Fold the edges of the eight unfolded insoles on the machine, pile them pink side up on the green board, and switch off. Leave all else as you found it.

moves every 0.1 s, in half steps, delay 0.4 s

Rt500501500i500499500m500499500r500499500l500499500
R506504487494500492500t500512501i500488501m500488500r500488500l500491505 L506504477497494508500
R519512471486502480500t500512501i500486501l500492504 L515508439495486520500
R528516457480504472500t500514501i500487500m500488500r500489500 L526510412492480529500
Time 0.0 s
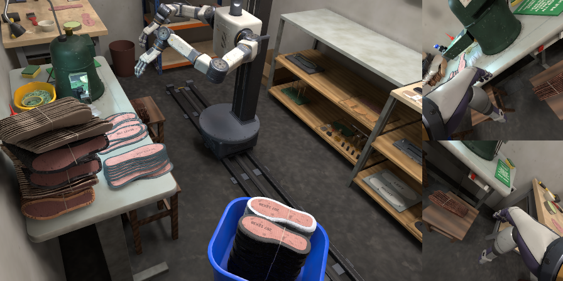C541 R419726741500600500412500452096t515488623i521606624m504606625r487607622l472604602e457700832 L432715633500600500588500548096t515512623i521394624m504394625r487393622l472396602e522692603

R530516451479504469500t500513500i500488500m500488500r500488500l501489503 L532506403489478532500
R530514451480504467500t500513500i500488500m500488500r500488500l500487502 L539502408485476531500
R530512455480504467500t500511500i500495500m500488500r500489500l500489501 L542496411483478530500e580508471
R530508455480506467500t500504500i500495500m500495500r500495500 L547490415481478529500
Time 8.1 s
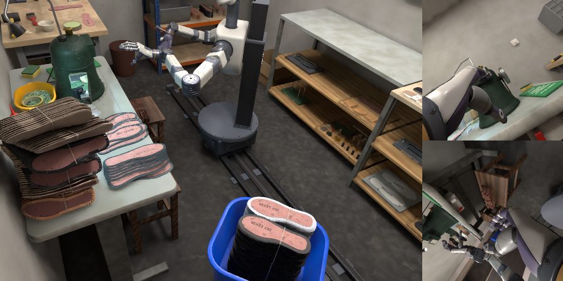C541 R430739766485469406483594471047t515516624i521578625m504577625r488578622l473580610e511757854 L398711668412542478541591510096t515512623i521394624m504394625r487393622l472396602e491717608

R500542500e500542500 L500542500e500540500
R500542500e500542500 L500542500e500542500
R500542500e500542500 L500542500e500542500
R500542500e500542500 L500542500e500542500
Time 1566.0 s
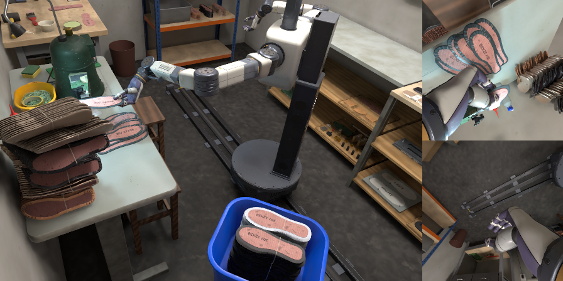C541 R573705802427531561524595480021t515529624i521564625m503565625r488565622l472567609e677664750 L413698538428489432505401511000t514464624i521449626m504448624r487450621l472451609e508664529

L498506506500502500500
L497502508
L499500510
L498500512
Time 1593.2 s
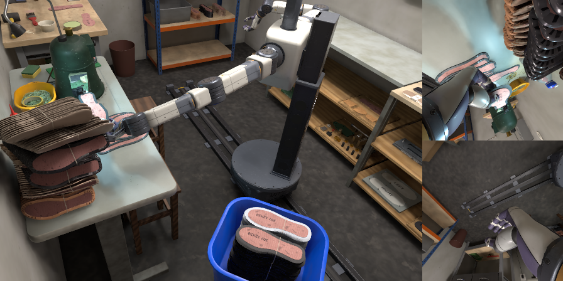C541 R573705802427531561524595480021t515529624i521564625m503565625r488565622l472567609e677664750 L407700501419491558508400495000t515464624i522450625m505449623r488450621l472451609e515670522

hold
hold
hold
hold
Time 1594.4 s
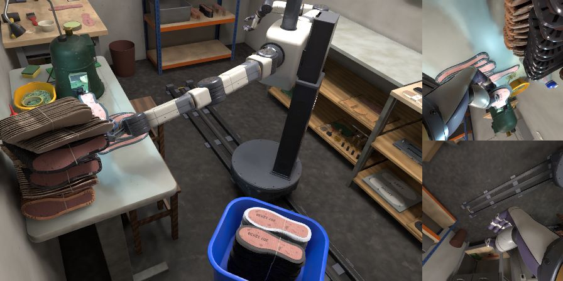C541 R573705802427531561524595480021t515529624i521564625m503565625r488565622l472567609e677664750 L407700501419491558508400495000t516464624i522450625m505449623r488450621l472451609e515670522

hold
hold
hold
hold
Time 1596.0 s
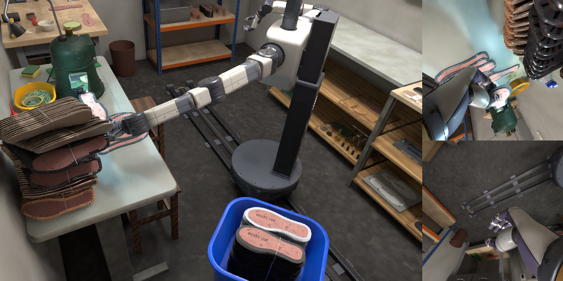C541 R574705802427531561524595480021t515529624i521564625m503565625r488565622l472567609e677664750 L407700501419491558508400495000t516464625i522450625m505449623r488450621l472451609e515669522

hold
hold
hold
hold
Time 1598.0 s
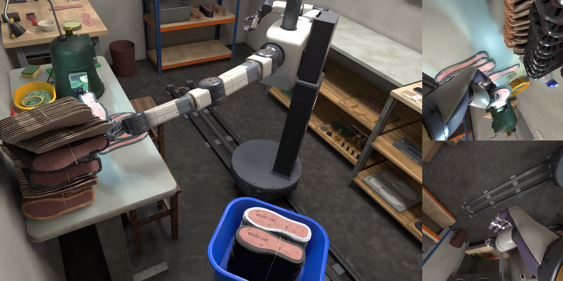C541 R573705802427531561524595480021t515529624i521564625m503565625r488565622l472567609e677664750 L407700502419491559508400495000t516464625i522450625m505449623r488450621l472451609e515670521

hold
L500500500
Le499510502
hold
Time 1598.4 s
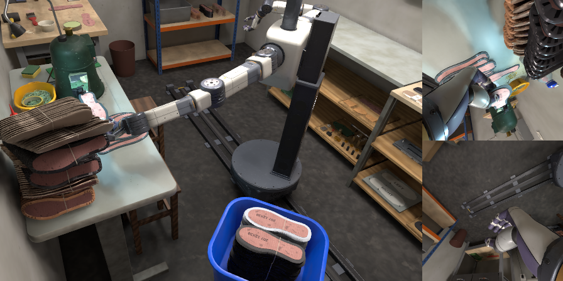C541 R573705802427531561524595480021t515529624i521564625m503565625r488565622l472567609e677664750 L407700502419491558508400495000t516464625i522450625m505449623r488450621l472451609e516671521

hold
L501498498e496510505
L502498494
L506502489
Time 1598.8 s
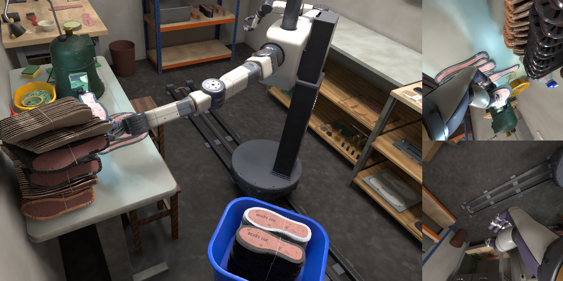C541 R573705802427531561524595480021t515529624i521564625m503565625r488565622l472567609e677664750 L407700502419491559508400495000t516464625i522450625m505449623r488450621l472451609e516673521

L507500486
L508496484e481482517
L510496482e478476522
L512496485e487482512
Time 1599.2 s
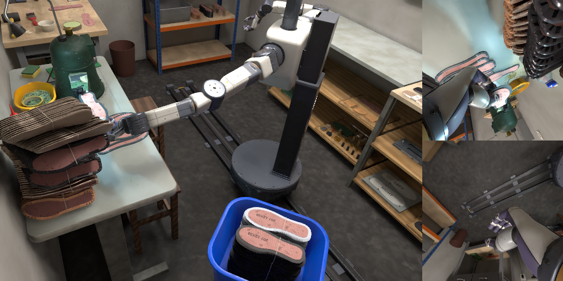C541 R573705802427531561524595480021t515529624i521564625m503565625r488565622l472567609e677664750 L407700501419491558508400495000t516464625i522450625m505449623r488450621l472451609e515675522

L511498487500500500500e497490501
L508500490
L504500495
hold
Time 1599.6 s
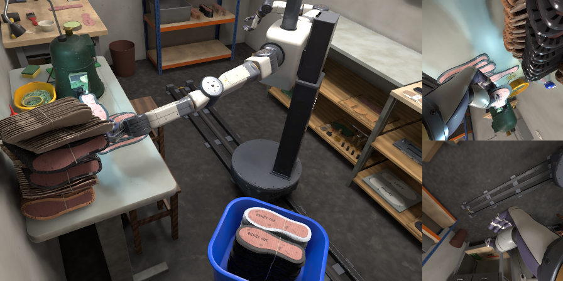C541 R573705802427531561524595480021t515529624i521564625m503565625r488565622l472567609e676664750 L409699498419491558508400495000t516464625i522450625m505449623r488450621l472451609e511671526

hold
hold
hold
hold
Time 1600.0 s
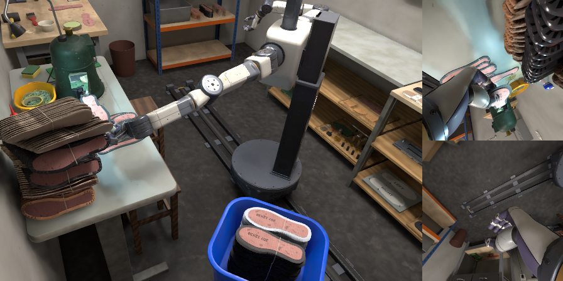C541 R573705802427531561524595480021t515529624i521564625m503565625r488565622l472567609e677664750 L410699496419491558508400495000t516464625i522450625m505449623r488450621l472451609e512671525

hold
hold
hold
hold
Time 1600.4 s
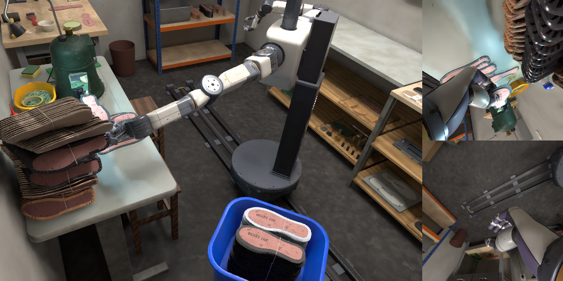C541 R573705802427531561524595480021t515529624i521564625m503565625r488565622l472567609e677664750 L410699496419491558508400495000t516464625i522450625m505449623r488450621l472451609e512671525

hold
hold
hold
hold
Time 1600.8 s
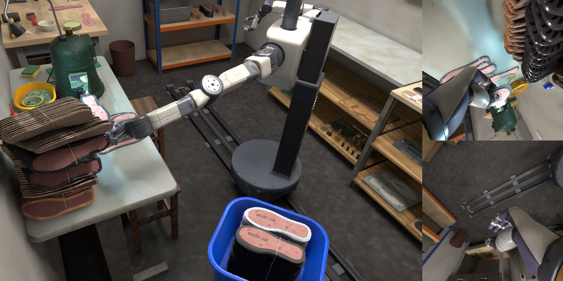C541 R573705802427531561524595480021t515529624i521564625m503565625r488565622l472567609e677664750 L410699496419491558508400495000t516464625i522450625m505449623r488450621l472451609e512671525

hold
hold
hold
hold
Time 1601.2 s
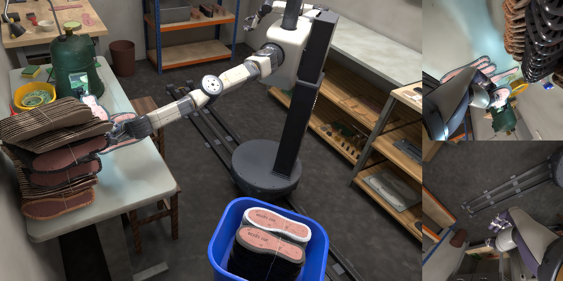C541 R573705802427531561524595480021t515529624i521564625m503565625r488565622l472567609e677664750 L410699496419491558508400495000t516464625i522450625m505449623r488450621l472451609e512671525

hold
hold
hold
hold
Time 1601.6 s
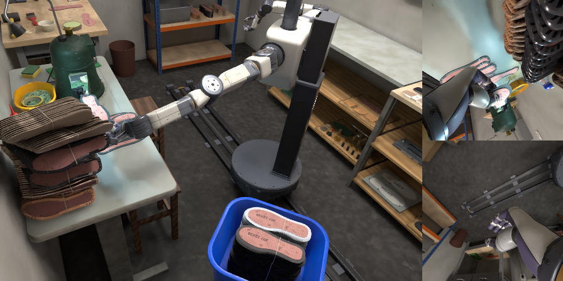C541 R573705802427531561524595480021t515529624i521564625m503565625r488565622l472567609e677664750 L410699496419491558508400495000t516464625i522450625m505449623r488450621l472451609e512671525

hold
hold
hold
hold
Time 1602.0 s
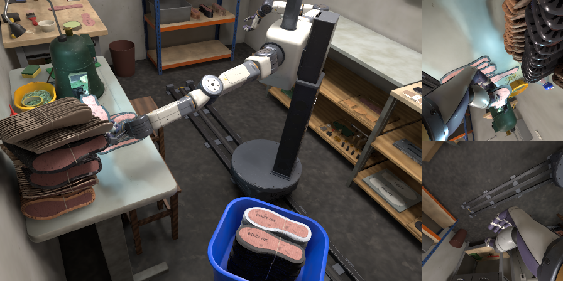C541 R573705802427531561524595480021t515529624i521564625m503565625r488565622l472567609e677664750 L410699496419491558508400495000t516464625i522450625m505449623r488450621l472451609e512671525

hold
hold
hold
hold
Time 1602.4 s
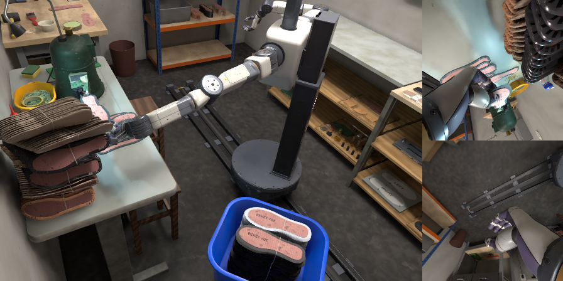C541 R573705802427531561524595480021t515529624i521564625m503565625r488565622l472567609e677664750 L410699496419491558508400495000t516464625i522450625m505449623r488450621l472451609e512671525

hold
R482498490502492501500t500491501i500509500m501509500r500509500l501509500 L510498489e527518471
R465498479503484503500t500487501i500513500m501513500r500513500l500513500 L523494483e558530448
R458496475503482503500t500489500m500511500l500511500 L535490478e575524437
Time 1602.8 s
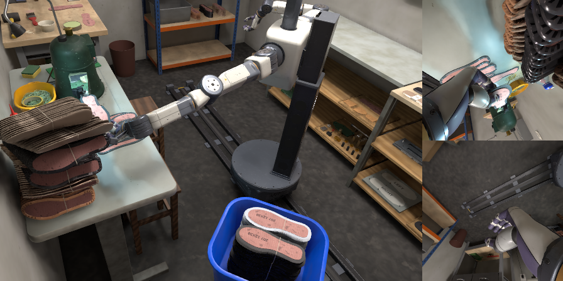C541 R573705802427531561524595480021t515529624i521564625m503565625r488565622l472567609e677664750 L410699496419491558508400495000t516464625i522450625m505449623r488450621l472451609e512671525

R466496477504484501500 L538486488
R468498482504486501500 L538484494
R471500486504488501500 L539488497
R470498483501488503500 L538488501500502500500
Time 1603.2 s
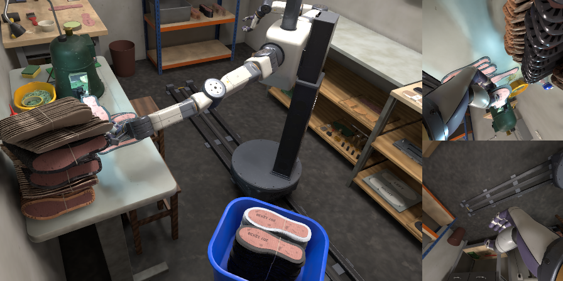C541 R570705800424530557524595483036t515522625i521572626m504573626r488573622l472575609e675665751 L412699495419491558508400496000t516464625i522450625m505449623r488450621l472451609e517674520

R469498479501486503500 L537490509500504500500
R467498478503484503500 L538492518500504500500
R464498477503484503500 L538492524502504501500
R457498472503480503500 L533494556502510501500t502486495
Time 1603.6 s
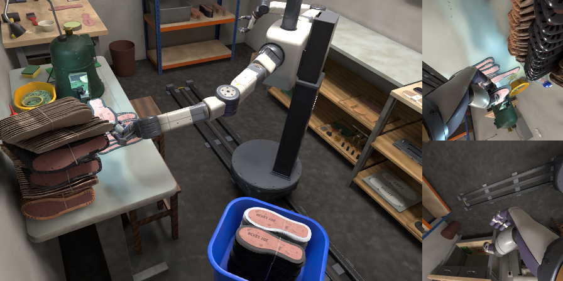C541 R563704796418528550525596487046t515516624i521577625m504578626r488578622l472580609e673665753 L420696493419491558508400495000t516464625i522450625m505450623r488450621l472451609e531671509

R449496465505476504500 L527498594500516500500
R446496460505474504500 L523502622500520500500
R445496458504474506500 L522502631500520500500
R447496456502474505500 L524502633500520500500
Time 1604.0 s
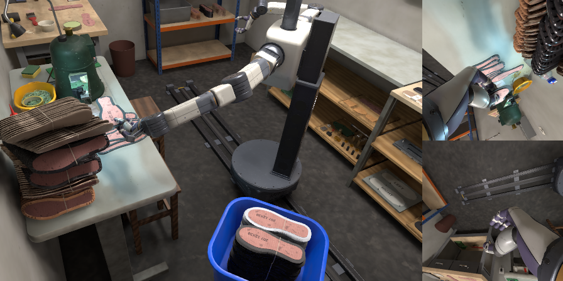C541 R556704792413525542524597491046t515516624i521577625m504578626r488578622l472580609e670665755 L427694496420491560508400496000t516464625i522450625m505450623r488450621l472451609e538653506

R448494454502474505500 L522500631500520500500
R450494455502474505500 L524500633502522501500
R451496453504474506500 L524502631502522501500e496488505
R451494453504474506500 L525502634500522500500
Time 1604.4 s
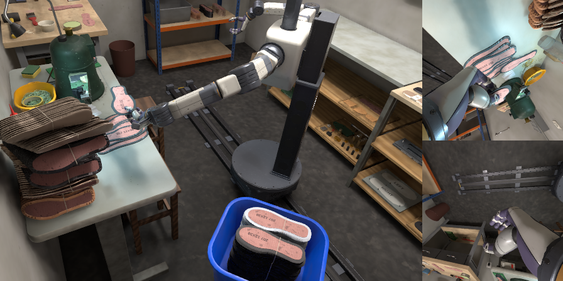C541 R545703783406521527522598498046t515516624i521577625m504578626r488578622l472580609e664665758 L432694518428490569508400494000t516464624i522450625m505450623r488450621l472451609e544644506

R453496452502474505500 L524502631500522500500
R456496451502474507500 L526502632500522500500
R456496449502474507500 L528504633500522500500
R458494449502476507500 L529502631500522500500e471508511
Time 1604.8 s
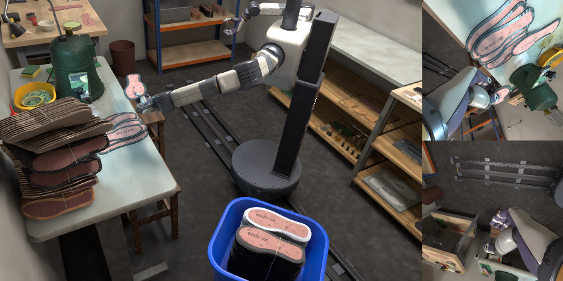C541 R535702773402518510518598504046t515516624i521577625m504578626r488578622l472580609e658666761 L437694545438490578508401493000t516464624i522450625m505450623r488450621l472451609e545640506

R458494449502474507500 L530502633500522500500e463510515
R461494448500474506500 L531502631500522500500e458514517
R463494447500474506500 L531502629502522501500e452514522
R464494445500474506500 L533502630502522501500e445508532
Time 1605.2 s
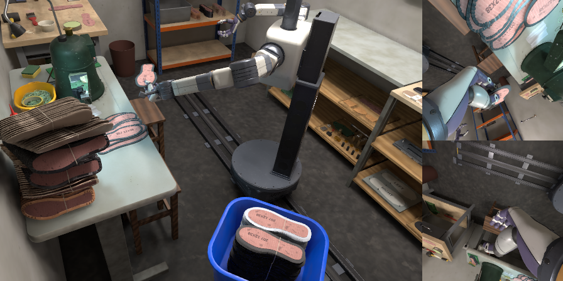C541 R525700762401513491512599509046t515516624i521577625m504578626r488578622l472580609e649667764 L444695575452490587506401492000t516464624i522450625m505450623r488450621l472451609e540641508

R466494446502474507500e463498508 L533502630500522500500e439498540
R467494448500474506500 L535502631500524500500e432488555
R470494447500474506500 L535502631500524500500
R472496446500474506500 L537504631500524500500
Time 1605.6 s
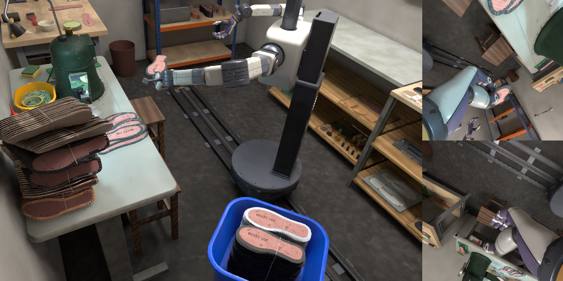C541 R517699750404508474506599511046t515516624i521577625m504578626r488578622l472580609e642668766 L450695601466489593506401490000t516464624i522450625m505450623r488450621l472451609e531643513

R472494446500474506500 L535502631499522502500
R474494447500474506500 L537502631502524501500
R477494445498474506500 L537502631502524501500
R479494446498474506500 L536504627500524500500
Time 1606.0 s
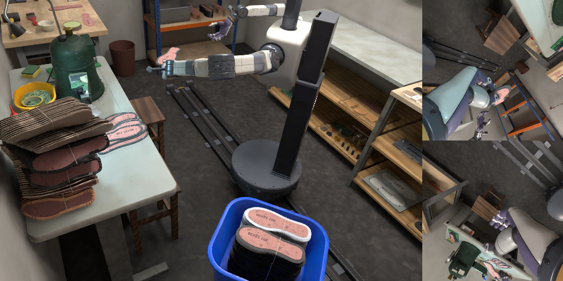C541 R511698740409505459500599512046t515516624i521577625m504578626r488578622l472580609e636668767 L457696624479489597504401490000t516464624i522450625m505450623r488450621l472451609e521641521

R479494450498476506500 L536502621500522500500
R486496468500484506500 L524502583500516500500
L510500533
hold
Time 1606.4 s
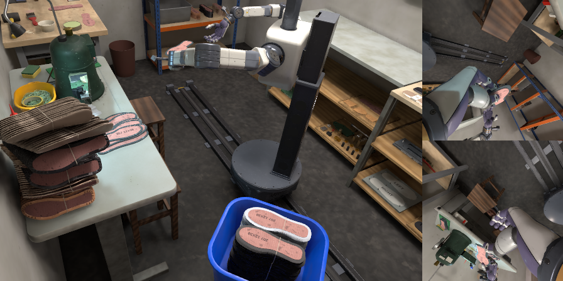C541 R506696727419501442493599511046t515516624i521577625m504578626r488578622l472580609e627670768 L466696654496488599503401488000t516464624i522450625m505450623r488450621l472451609e504640542

hold
hold
R500502500
R500500500
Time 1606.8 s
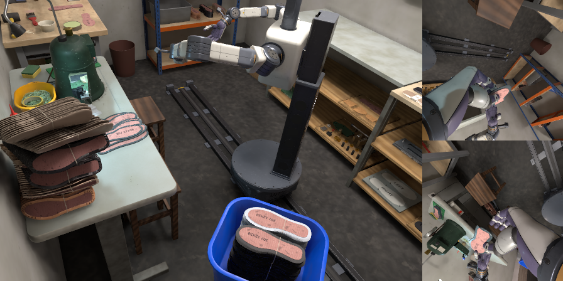C541 R504696722425498434489599509046t515516624i521577625m504578626r488578622l472580609e624671768 L471697668506489599502401488000t516464624i522450625m505450623r488450621l472451609e500640550

L498500499
hold
hold
hold
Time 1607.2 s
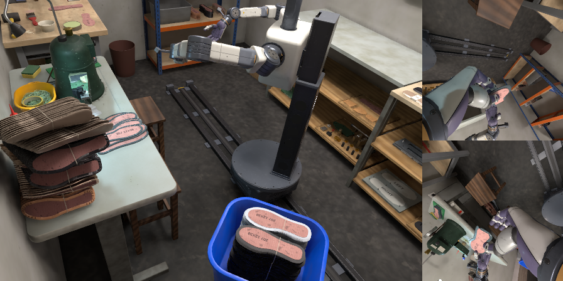C541 R504696722425498434489599509046t515516624i521577625m504578626r488578622l472580609e624671768 L471696667505489599502401488000t516464624i522450625m505450623r488450621l472451609e500640550

hold
hold
hold
hold
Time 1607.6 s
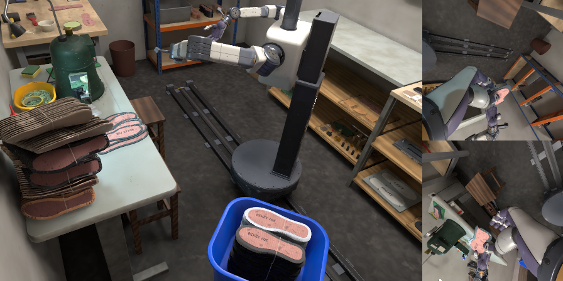C541 R504696722425498434489599510046t515516624i521577625m504578626r488578622l472580609e624671768 L470696667505489599502401488000t516464624i522450625m505450623r488450621l472451609e500640550

hold
hold
hold
hold
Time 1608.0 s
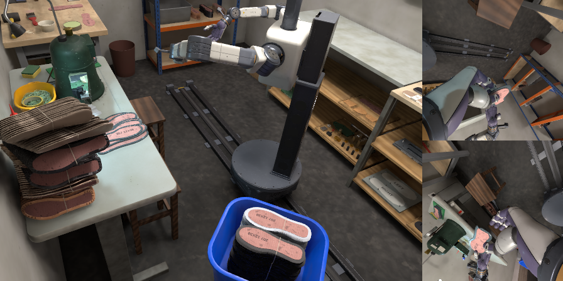C541 R504696722425498434489599510046t515516624i521577625m504578626r488578622l472580609e624671768 L470697667505489599502401488000t516464624i522450625m505450623r488450621l472451609e500640550

hold
hold
hold
hold
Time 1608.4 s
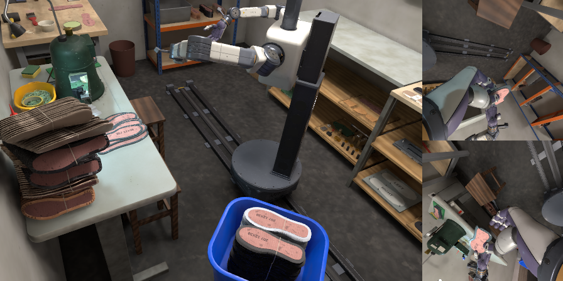C541 R504696722425498434489599510046t515516624i521577625m504578626r488578622l472580609e624671768 L470697667505489599502401488000t516464624i522450625m505450623r488450621l472451609e500640550

hold
hold
hold
hold
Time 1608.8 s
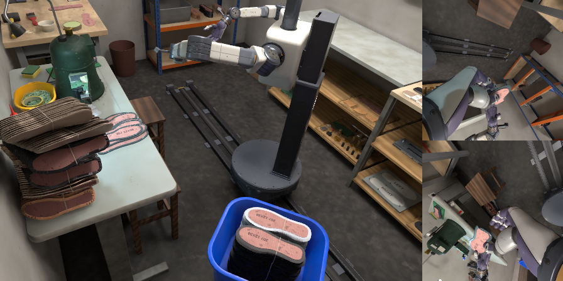C541 R504696722425498434489599510046t515516624i521577625m504578626r488578622l472580609e624671768 L470697667505489599502401488000t516464624i522450625m505450623r488450621l472451609e500640550

hold
R486518485490502499500t500505500i500495500m500494500r500495500l500495500
R473532469484502499500
R458528458485502499500t500505500i500495500m500494500r500495500e448510497
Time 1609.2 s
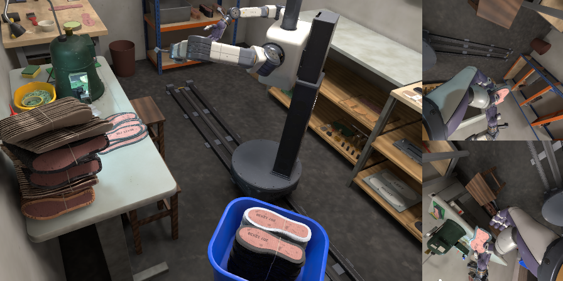C541 R504696722425498434489599510046t515516624i521577625m504578626r488578622l472580609e624671768 L470697667505489599502401488000t516464624i522450625m505450623r488450621l472451609e500640550

R454508461t500504500i500495500m500494500r500495500l500495500
R457496464t500503500i500495500m500494500r500495500
R466496469t500503500i500495500m500494500r500495500l500495500 L500498500
R479496482t500504500i500495500m500494500r500495500l501495500
